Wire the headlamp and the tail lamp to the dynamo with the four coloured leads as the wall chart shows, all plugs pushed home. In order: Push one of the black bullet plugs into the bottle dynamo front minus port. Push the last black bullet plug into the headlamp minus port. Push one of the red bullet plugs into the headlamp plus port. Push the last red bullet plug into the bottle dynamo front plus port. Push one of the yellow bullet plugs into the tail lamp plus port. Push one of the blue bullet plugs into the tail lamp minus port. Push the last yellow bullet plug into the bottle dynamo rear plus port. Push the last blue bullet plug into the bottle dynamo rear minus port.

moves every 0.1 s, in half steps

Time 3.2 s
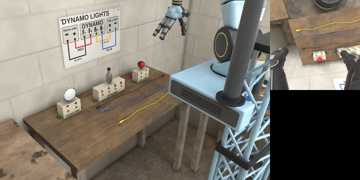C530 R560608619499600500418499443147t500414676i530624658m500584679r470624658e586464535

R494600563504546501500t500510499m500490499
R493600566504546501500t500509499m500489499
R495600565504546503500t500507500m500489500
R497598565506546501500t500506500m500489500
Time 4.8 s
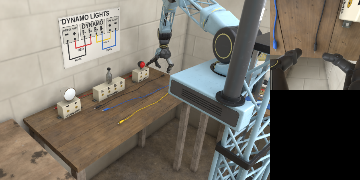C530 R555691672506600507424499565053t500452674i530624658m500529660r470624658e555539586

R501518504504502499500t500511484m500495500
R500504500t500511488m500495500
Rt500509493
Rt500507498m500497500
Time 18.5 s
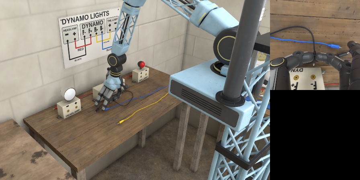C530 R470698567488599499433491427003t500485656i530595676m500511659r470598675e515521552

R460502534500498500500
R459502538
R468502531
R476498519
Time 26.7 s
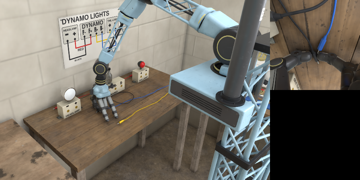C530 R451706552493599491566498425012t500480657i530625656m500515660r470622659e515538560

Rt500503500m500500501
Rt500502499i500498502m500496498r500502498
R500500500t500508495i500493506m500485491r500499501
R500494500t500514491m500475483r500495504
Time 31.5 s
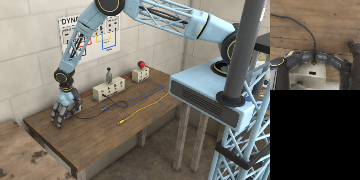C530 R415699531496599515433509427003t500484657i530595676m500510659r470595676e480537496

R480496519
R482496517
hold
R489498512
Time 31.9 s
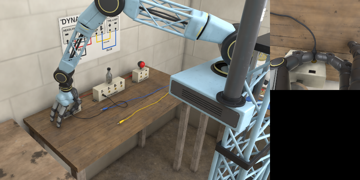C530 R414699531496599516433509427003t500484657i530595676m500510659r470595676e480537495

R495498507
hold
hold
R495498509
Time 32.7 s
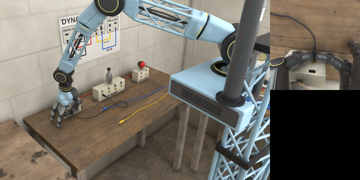C530 R414698531496599516432509427003t500484657i530595676m500510660r470595676e480537495

R501500504t500499500
R504504499498500502500t500499500m500501500
R506506499499500506500t500496500m500504500
R508508497497498510500t500494500i500512494m500508500r500512494
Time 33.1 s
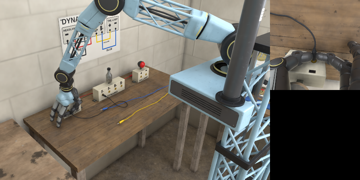C530 R414699531494598516432508427008t500482657i530595676m500513660r470595676e480536495

R507506495497498510500i500517491m500508500r500520489
R507504495499498510500t500498501i500517490m500504500r500520488
R505502495499500508500t500501501i500516489r500516489
Rt500502501i500513490m500499500r500512491
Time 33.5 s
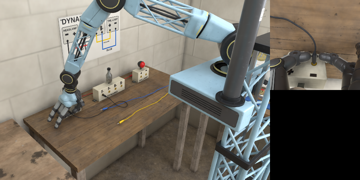C530 R415700530486598515433502426018t500478658i530613666m500519660r470615664e481534497

Ri500510493r500508493
Ri500507495r500505496
Rt500501500
Rt500502500i500501499m500498500r500503497
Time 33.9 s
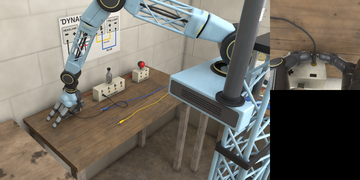C530 R416700530486598515433502426016t500479658i530624657m500519660r470623659e481534497

Rt500505500m500495500
hold
Rt500504500m500495500
Rt500500499m500499499
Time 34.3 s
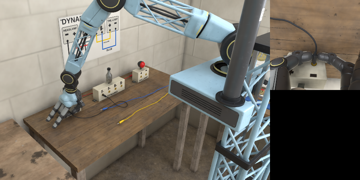C530 R416700530486598515432502426009t500483658i530622659m500515660r470621660e481534497

Rt500507495i500499500m500487492r500501499
Rt500513491i500496503m500477485r500498502
Rt500517489i500493505m500473481r500494505
R500500502i500494505m500474483r500492506
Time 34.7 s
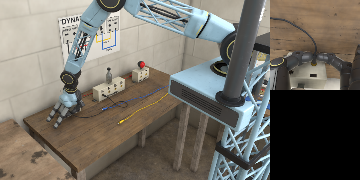C530 R416700530486598515433502426005t500484656i530614666m500512658r470618663e481534497

R497500504t500517490i500496503m500474483r500492506
R493500509i500498501r500494505
R487498512i500498501r500494504
R484498516i500497502r500496502
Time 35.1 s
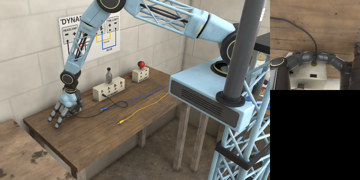C530 R415700531486598515433502426005t500484656i530609669m500512658r470611668e481535497

R482498517i500495503r500498501
R482498517
hold
R487498512i500497502
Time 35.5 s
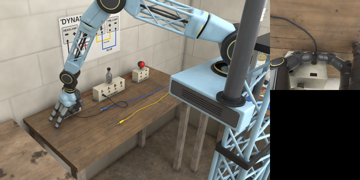C530 R414700532486598515433502426004t500484656i530605672m500512658r470603673e481535498

R495498505
R500498500
R500498500
Ri500501499m500473482
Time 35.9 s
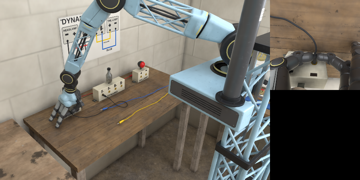C530 R415700531486598515433502426005t500485656i530602674m500512659r470603673e481534498

hold
R498498500
Rt500511494i500499500m500481489r500503498
R500498498t500503499i500499501m500495498r500501499
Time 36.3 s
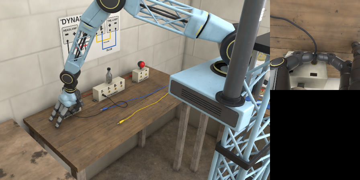C530 R415700531486598515433502426005t500484656i530602673m500513659r470603674e481535498

R502500498t500499500m500499500r500501500
R502500498m500500499
R504498497t500500499m500500499
Rt500500499m500500499
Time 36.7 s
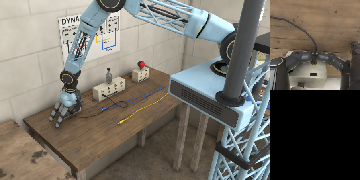C530 R415700531486598515433502426009t500482657i530602674m500514659r470603673e481534498

R503490496t500497499i500503498m500504499r500502499
R509472493t500492500i500510493m500509500r500510493
R515448490500498500500t500487502i500511493m500513501r500512492
R524418487500496500500t500487501i500512491m500512501r500508494
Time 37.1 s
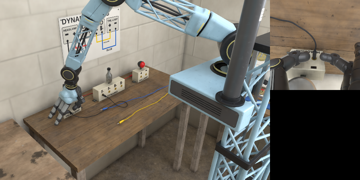C530 R417692529485598515433501425027t500474657i530612667m500524660r470610669e483528496

R534398481500492498500t500488503i500512491m500511501r500513489
R540390483498490498500t500493501i500509492r500510492
R545392488498488498500i500510491
R548394496497486496500i500505496r500505496e564402510
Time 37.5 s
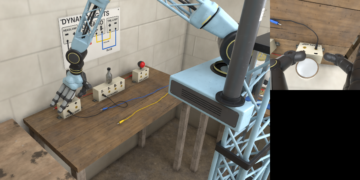C530 R426669526484598513440501420044t500465658i530619662m500532660r470618663e494506496

R549396502497486496500t500499499i500503497r500505496e569408515
R552398513496488497500i500505496r500505496e574414528
R555404531496488497500e580422540
R554416555497486496500r500504496e578438554
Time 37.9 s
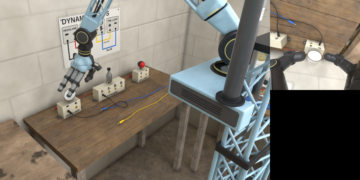C530 R437647530484598510448500414045t500465658i530624658m500533660r470622660e510487501

R547436576497486496500e570458567
R531466599497488496500r500504497
R517496611496488497500r500505496
R503522613496486497500r500503497
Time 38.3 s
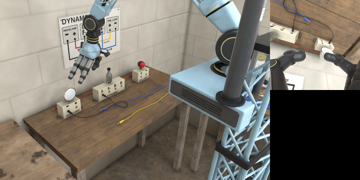C530 R443642551485599506458500409045t500465658i530624657m500533660r470625657e521483517

R491540610498486498500
R483554601498488498500r500500499
R478562594498488500500r500503497
R473570588500486500500r500503497
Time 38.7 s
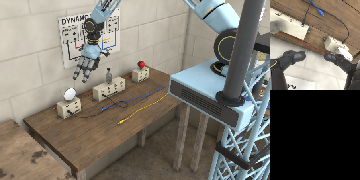C530 R439654572486599503467498406045t500465658i530624657m500533660r470621660e520498537

R473576584500486500500r500503497
R470584575500486500500r500503497
R471590568500486500500r500503497
R472594560500488500500r500503497e476606544
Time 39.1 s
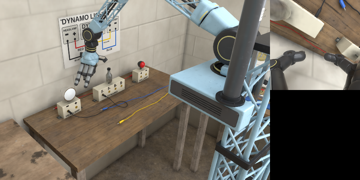C530 R432672588488599500477498403045t500465658i530624657m500533660r470620661e516519551

R475596552500488500500e474606534
R481598537500488500500r500503497
R485590524500490500500r500503497
R494566513r500503497
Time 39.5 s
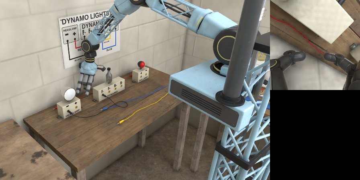C530 R428692596489599498485496401045t500465658i530624657m500533660r470618663e511542558

R497538504r500503497
R498516500
R500504498502500502500
hold
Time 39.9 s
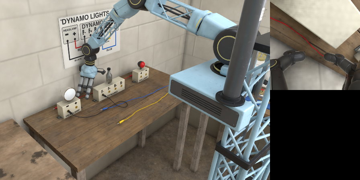C530 R428695596488599499485497401045t500465658i530624657m500533660r470616665e510547558

Rr500506495
hold
hold
Rr500505496
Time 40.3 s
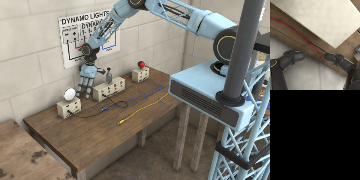C530 R428695596488599499485498401045t500465658i530624657m500533660r470618663e510546558

Rr500505496
Rr500505496
Rr500504496
hold
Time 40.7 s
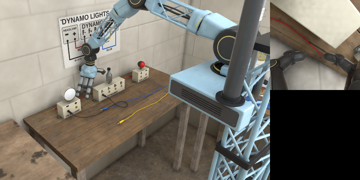C530 R428695596488599499485498401045t500465658i530624657m500533660r470623658e510546558

hold
R498506500
R496514501500504500500
R498524502500508500500
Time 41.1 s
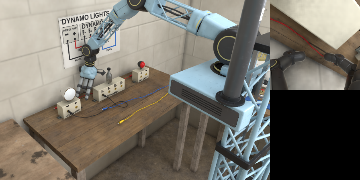C530 R428697596488599499484497401045t500465658i530624657m500533660r470624657e510548558

R498532502500510500500
R500538500500508500500
R498538498
R500528500
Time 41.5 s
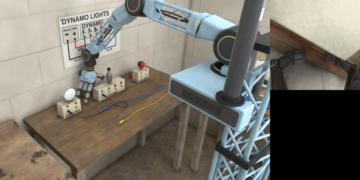C530 R427705596488599500479497402045t500465658i530624657m500533660r470624657e508554558

R502520500
R500508502
hold
Rt500500501
hold
Rt500502501
Rt500505501m500496501
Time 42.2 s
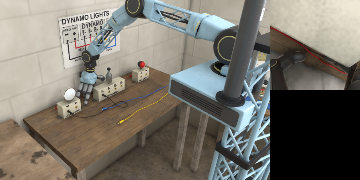C530 R427706596488599500479497402044t500465657i530624657m500533660r470624657e507556558

Rt500506501
Rm500495500
Rt500504500m500495500
Rt500503500m500495500
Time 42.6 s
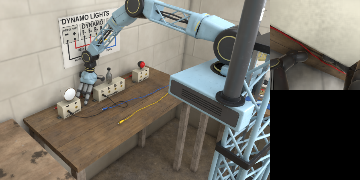C530 R427706596488599500479497402035t500470658i530624657m500529660r470624657e507556558

Rm500495500
Rt500502500m500496500
Rt500503501m500496501
Rm500496501
